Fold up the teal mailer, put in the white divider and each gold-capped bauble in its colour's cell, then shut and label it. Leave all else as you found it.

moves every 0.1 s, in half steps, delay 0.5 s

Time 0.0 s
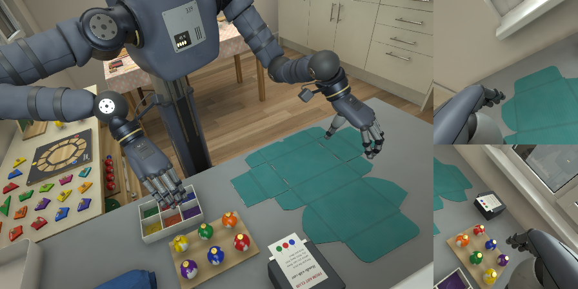C540 R449609346500600500566500425096t515488623i521606624m504606625r487607622l472604602e356534360 L567620373500600500434500575096t515512623i521394624m504394625r487393622l472396602e540603465

hold
B500500498
B499500493
B499500486
B498500478
R497500501 B498500471
L498500499 B497500464
B497500458
B496500452
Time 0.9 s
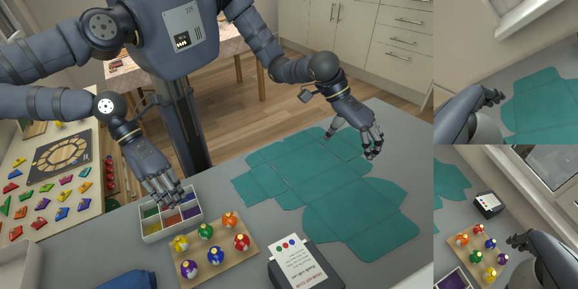C540 R447609346500600500565500424096t515488623i521606624m504606625r487607622l472604602e354534362 L565620371500600500435500576096t515512623i521394624m504394625r487393622l472396602e540603463

L498498499 B496500446
B495500440
R497500501 B495500435
L499500502 B494500431
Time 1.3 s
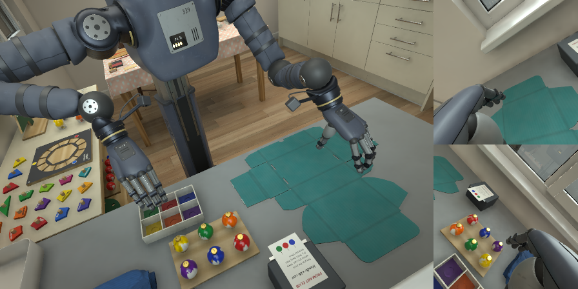C540 R434609348500600500557500418096t515488623i521606624m504606625r487607622l472604602e343534373 L554620360500600500443500582096t515512623i521394624m504394625r487393622l472396602e538603454

L499500502 B494500427
B494500424
B494501420
B493501417
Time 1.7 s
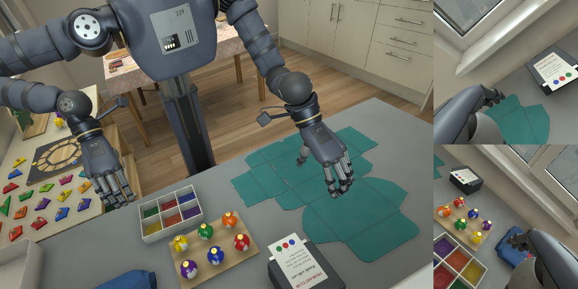C540 R412609353500600500542500409096t515488623i521606624m504606625r487607622l472604602e327534394 L533620344500600500458500591096t515512623i521394624m504394625r487393622l472396602e533603440

B493501415
L499498502 B493501415
B493501414
L500500500 B493501414
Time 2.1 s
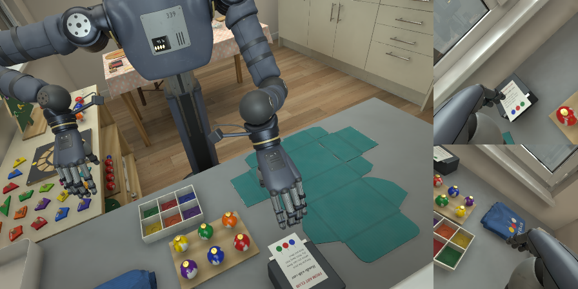C540 R386609366500600500521500402096t515488623i521606624m504606625r487607622l472604602e312534424 L502620331500600500479500598096t515512623i521394624m504394625r487393622l472396602e524603424

B493501414
B494501416
B494501417
B494501420
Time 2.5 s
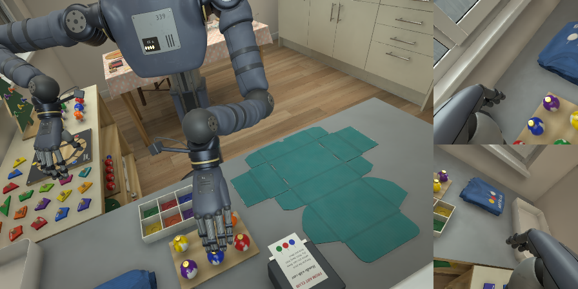C540 R361609387500600500495500400096t515488623i521606624m504606625r487607622l472604602e304534462 L464620324500600500505500600096t515512623i521394624m504394625r487393622l472396602e509603408

B493501423
B494501427
R502498501 B495501430
B495501434
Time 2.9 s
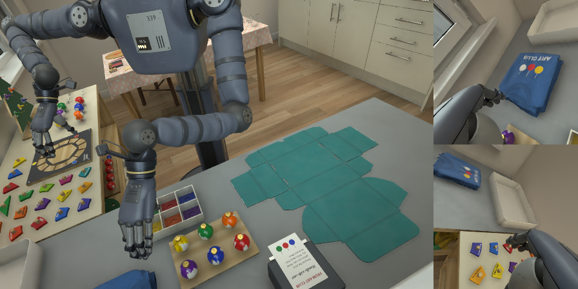C540 R342609413500600500470500404096t515488623i521606624m504606625r487607622l472604602e306534500 L426620326500600500529500596096t515512623i521394624m504394625r487393622l472396602e490603397

L501500498 B495501440
L503500499 B496501446
B496501451
R501500498 B497501456
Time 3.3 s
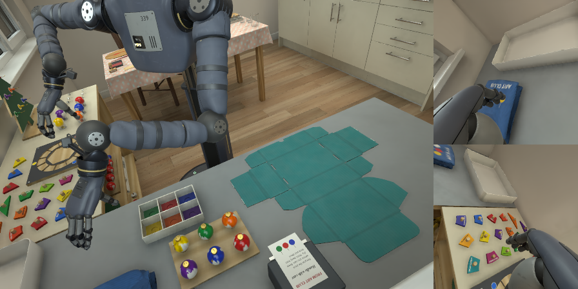C540 R332609440500600500450500413096t515488623i521606624m504606625r487607622l472604602e315534532 L394620336500600500550500587096t515512623i521394624m504394625r487393622l472396602e472603391

L501500498 B497500463
R499500497 B498500470
B498500477
L501500498 B499500484
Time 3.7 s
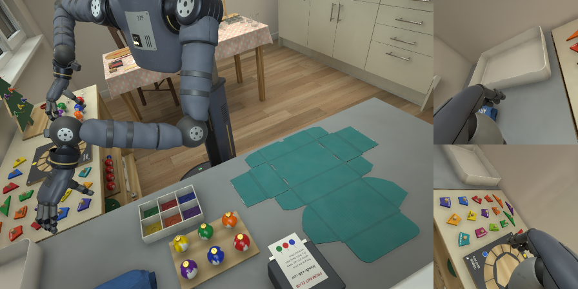C540 R328609461500600500436500423096t515488623i521606624m504606625r487607622l472604602e327534555 L372620348500600500564500577096t515512623i521394624m504394625r487393622l472396602e459603389

R501500498 L504500498 B500500491
B497500497
B488500500
B474500501
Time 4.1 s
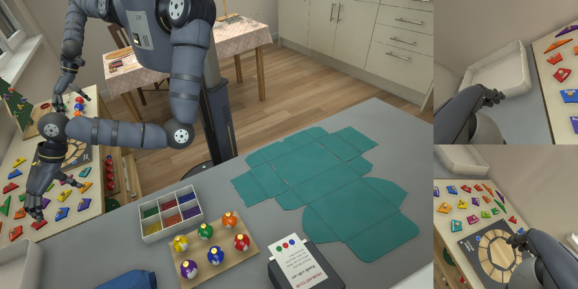C540 R327609472500600500429500429096t515488623i521606624m504606625r487607622l472604602e335534566 L361620357500600500571500571096t515512623i521394624m504394625r487393622l472396602e451603389

B461500502
B450500503
B442500503
B438500503
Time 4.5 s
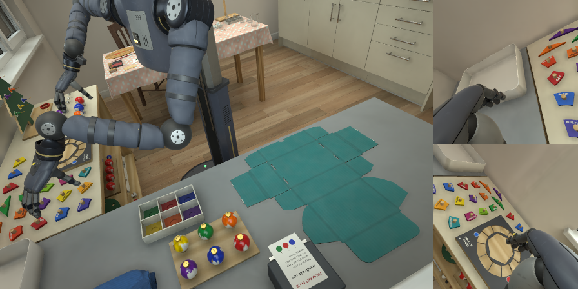C540 R328609475501600500428501430096t515488623i521606624m504606625r487607622l472604602e338534570 L360621359500600500572499570096t515512623i521394624m504394625r487393622l472396602e451603390

B439500503
B444500502
B453500501
B464500501
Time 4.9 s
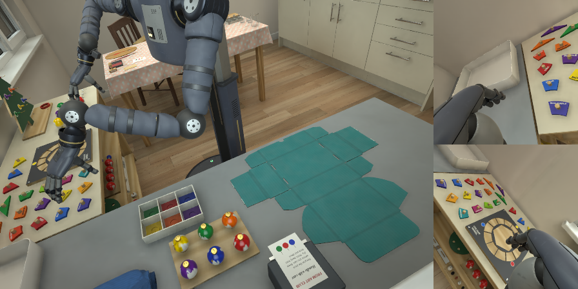C540 R343609490500600500428500430096t515488623i521606624m504606625r487607622l472604602e352534584 L375620373500600500572500570096t515512623i521394624m504394625r487393622l472396602e465603404

R496502495 B477500501
hold
B498500505
B499500511
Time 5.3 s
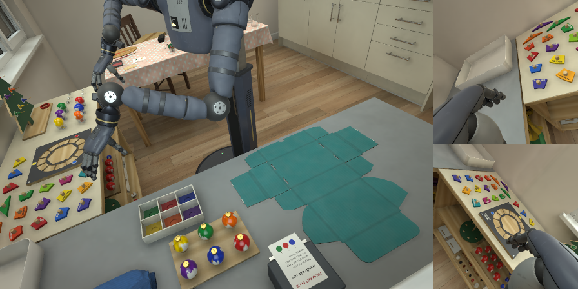C540 R360608507500600500428500430096t515488623i521606624m504606625r487607622l472604602e369534600 L393620390500600500572500570096t515512623i521394624m504394625r487393622l472396602e482604421

B498500520
B497500529
L504498501 B496500538
R501500498 B495500547
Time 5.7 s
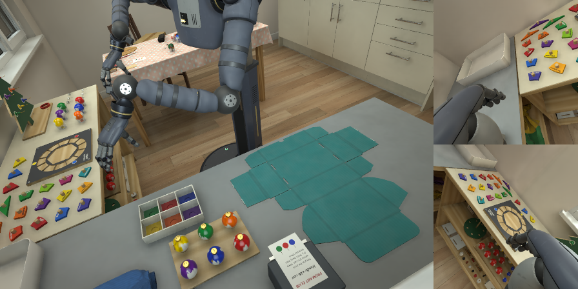C540 R364609509500600500429500430096t515488623i521606624m504606625r487607622l472604602e372534603 L398620393500600500571500571096t515512623i521394624m504394625r487393622l472396602e488604425

R501500496 B494500555
L501500498 B493499561
B493499567
L504498501 B493499572
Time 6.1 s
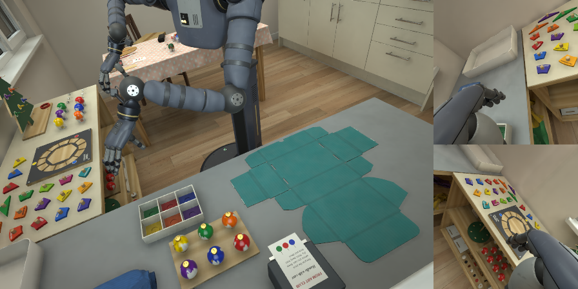C540 R366609500500600500435500424096t515488623i521606624m504606625r487607622l472604602e367534595 L409620387500600500565500576096t515512623i521394624m504394625r487393622l472396602e496603427

B492499576
R499500497 B491499580
B491499582
B491499584
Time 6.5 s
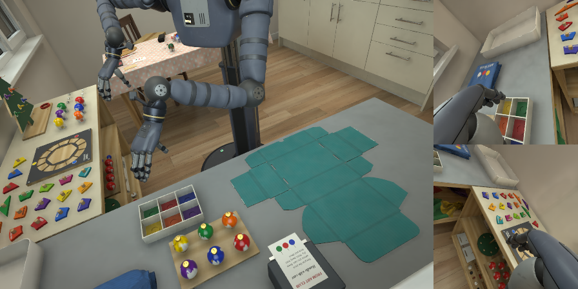C540 R373609481500600500449500414096t515488623i521606624m504606625r487607622l472604602e357535575 L435620378500600500551500586096t515512623i521394624m504394625r487393622l472396602e514603432

B491499584
B491499585
B491499583
B492499581
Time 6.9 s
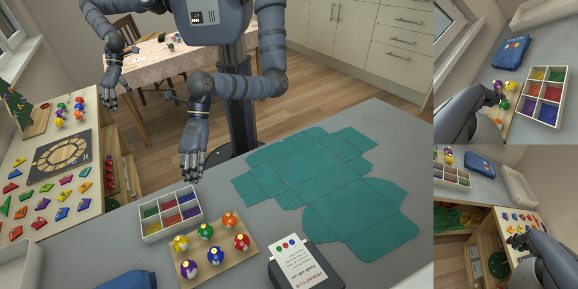C540 R387609459500600500471500404096t515488623i521606624m504606625r487607622l472604602e349535546 L472620373500600500529500596096t515512623i521394624m504394625r487393622l472396602e536604444

B492499577
B492499573
B493499567
R499500502 B494499562
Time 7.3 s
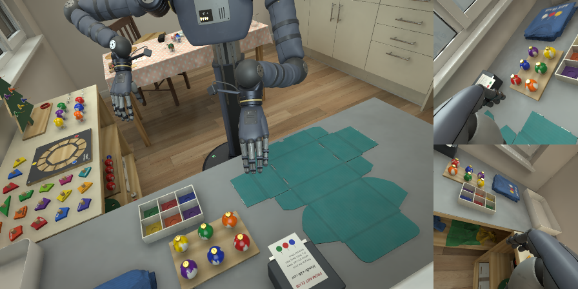C540 R407609440500600500495500400096t515488623i521606624m504606625r487607622l472604602e349535515 L510620377500600500505500600096t515512623i521394624m504394625r487393622l472396602e555604462

B494499555
L498500499 B495499548
R499500502 B496499540
B497499533
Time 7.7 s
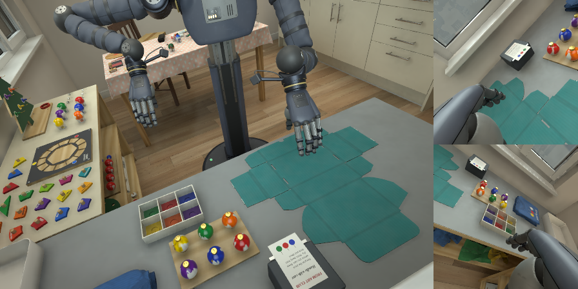C540 R428609428500600500517500401096t515488623i521606624m504606625r487607622l472604602e355535488 L543620389500600500483500599096t515512623i521394624m504394625r487393622l472396602e567604481

R497500501 L498500499 B497499524
B498500515
R497500501 L498500499 B499500507
hold
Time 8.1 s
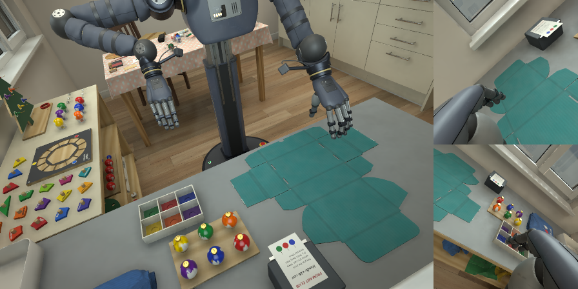C540 R444609422500600500531500405096t515488623i521606624m504606625r487607622l472604602e363535471 L562620401500600500468500595096t515512623i521394624m504394625r487393622l472396602e573604496

L498500499
R500500500
hold
hold
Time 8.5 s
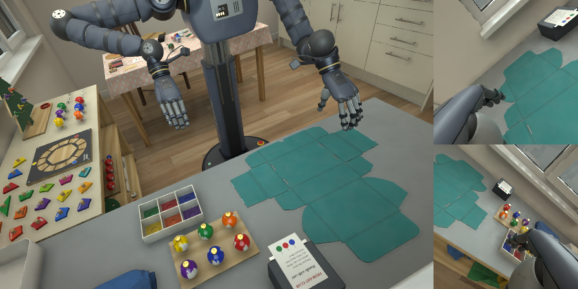C540 R449609421500600500536500407096t515488623i521606624m504606625r487607622l472604602e366534466 L569620405500600500464500593096t515512623i521394624m504394625r487393622l472396602e575603501

R500504500 L500504500
R500516500e500516500 L500516500e500516500
R500532500e500534500 L500532500e500534500
R500546500e500546500 L500546500e500544500
R501552498e501548498 L500552500e499546504
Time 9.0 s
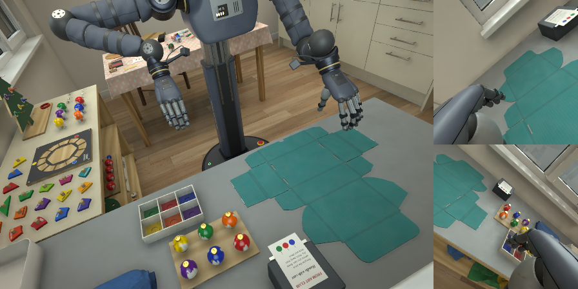C540 R449609421500600500536500407096t515488623i521606624m504606625r487607622l472604602e366534466 L568620405500600500464500593096t515512623i521394624m504394625r487393622l472396602e575603501

R500548500e501546498 L500550500e499544504
R499542502e500542500 L500544500e499542502
R500538500e500540500 L500538500e500540500
R502534501e500536500 L500532500e501540498
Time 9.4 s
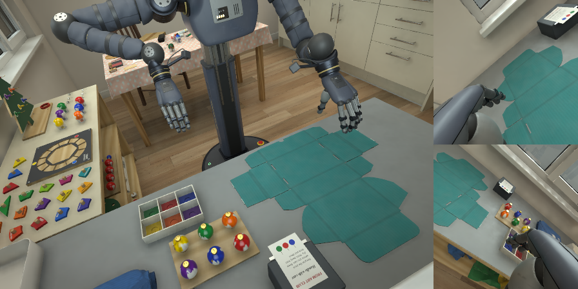C540 R449614421500600500536500407096t515488623i521606624m504606625r487607622l472604602e366540466 L568625405500600500464500593096t515512623i521394624m504394625r487393622l472396602e575609501

R500520500e499526502 L500520500e503530495
Le502514497
R500498500
hold
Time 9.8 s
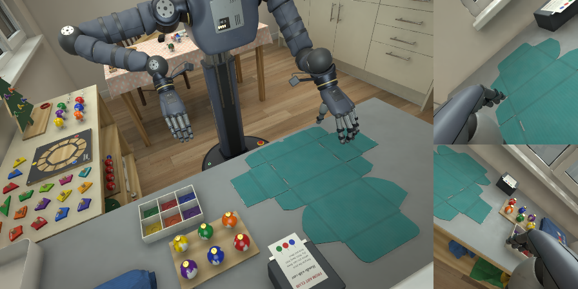C540 R448624421500600500536500407096t515488623i521606624m504606625r487607622l472604602e366550466 L568635405500600500464500593096t515512623i521394624m504394625r487393622l472396602e574618501

hold
hold
Rt507504501i500503499m500501500
Rt537527501i501509496m500509499r500504499
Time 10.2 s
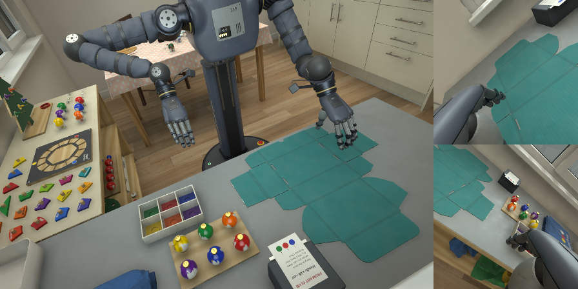C540 R448627421500600500536500407096t515488623i521606624m504606625r487607622l472604602e366553466 L568639405500600500464500593096t515512623i521394624m504394625r487393622l472396602e575622501

Rt557557487i503525486m500522495r499513495l497504497
Rt548581466i505530479m500538483r497528485l494509493
Rt508585454i504527478m500534480r496530480l490516486
Rt485558465i503515485m501520484r496520485l491516485
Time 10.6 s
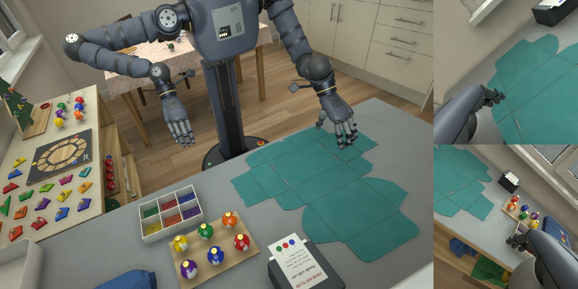C540 R449627421500600500536500407096t517489623i521606624m504606625r487607622l472604602e366553466 L568639405500600500464500593096t515512623i521394624m504394625r487393622l472396602e575622501

Rt480528484m501508492r498509491l494510489
Rt489509496r499504495
Rt492504499l499503496
R501500498l499503497
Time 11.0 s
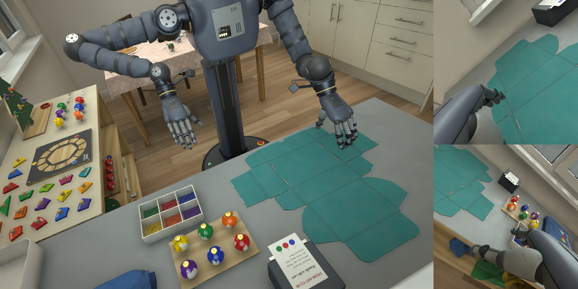C540 R449627421500600500536500407052t579573592i525635606m504645610r485634608l466612597e366553466 L568639405500600500464500593096t515512623i521394624m504394625r487393622l472396602e575622501

R503502495t497502498
R509506487497500498500t500501498l499502497
R516510480495498497500
R522514474493498496500l500500499
